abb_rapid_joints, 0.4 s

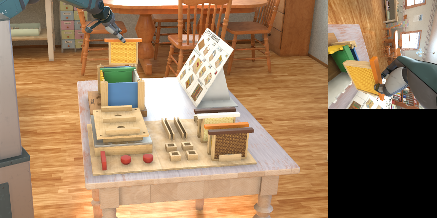R joints 63 63 49 16 -55, 424 -745 295, -24 -60 -76, 93 -37 0, 7, tips 16 31 124, 16 61 126, 7 44 64. Torso joints 716. Base. Camera -1414 244 804, 78 -51 -37, -54 -84 2
MoveAbsJ [62.6,63.0,48.7,15.5,-54.8], vmax, fine, tool0;
g_MoveTo 6.6;
Set_thumb [15.8,30.8,124.2];
Set_index [15.8,60.6,125.6];
Set_middle [6.6,44.2,63.6];
Set_torso [716.2];
Set_base [0.0,0.0,0.0];

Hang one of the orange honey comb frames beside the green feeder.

MoveAbsJ [61.8,62.5,51.2,13.1,-53.8], vmax, fine, tool0;
g_MoveTo 0.0;
Set_thumb [16.2,42.4,120.9];
Set_index [17.6,48.5,121.5];
Set_middle [6.5,44.2,63.4];
